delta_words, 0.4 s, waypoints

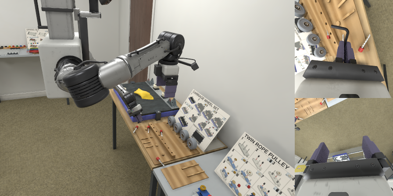R 92 327 719, 0 100 0, 24 0 -97, 94. L 2 827 1241, 50 81 -31, -78 58 24, 5. Base. Camera 932, 3 46 89, 100 -7 0

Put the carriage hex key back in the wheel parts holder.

R right 0 tipaway 0 L right 31 down 41 near 95 tipaway 2 ccw 29 tipleft 28 close 5 B500500500
